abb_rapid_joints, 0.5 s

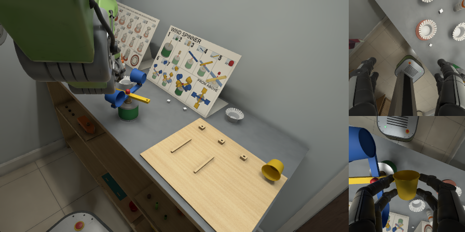R joints -46 31 6 71 127 139 71, 444 175 147, 0 0 -100, -20 98 0, 48, tips 18 -32 146, 18 32 147, -18 28 146, -18 -28 146. L joints 34 -35 89 61 113 156 -151, 374 395 233, 0 0 -100, 64 -77 0, 126, tips 18 74 147, 18 -74 147, -18 -74 147, -18 74 147. Torso joints 806. Base. Camera -10 -399 568, 67 38 -63, 57 -81 12
T_ROB_R: MoveAbsJ [-45.6,31.4,6.0,71.1,126.6,139.3,70.5], vmax, fine, tool0;
T_ROB_R: g_MoveTo 48.3;
T_ROB_R: Set_thumb [18.5,-32.4,146.4];
T_ROB_R: Set_index [18.4,32.0,146.6];
T_ROB_R: Set_middle [-18.4,28.0,146.2];
T_ROB_R: Set_ring [-18.4,-28.2,146.3];
T_ROB_L: MoveAbsJ [33.9,-34.9,89.4,61.2,112.6,156.5,-151.4], vmax, fine, tool0;
T_ROB_L: g_MoveTo 126.1;
T_ROB_L: Set_thumb [18.4,74.0,146.6];
T_ROB_L: Set_index [18.4,-74.1,146.5];
T_ROB_L: Set_middle [-18.4,-74.1,146.5];
T_ROB_L: Set_ring [-18.4,74.1,146.5];
Set_torso [805.6];
Set_base [0.0,0.0,0.0];

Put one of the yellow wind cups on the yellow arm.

T_ROB_R: MoveAbsJ [-45.6,31.5,5.9,71.1,126.9,139.0,70.7], vmax, fine, tool0;
T_ROB_R: g_MoveTo 51.9;
T_ROB_R: Set_thumb [18.4,-35.0,146.4];
T_ROB_R: Set_index [18.4,32.9,146.1];
T_ROB_R: Set_middle [-18.4,29.5,146.2];
T_ROB_R: Set_ring [-18.4,-29.7,146.3];
Set_base [0.1,0.0,0.0];
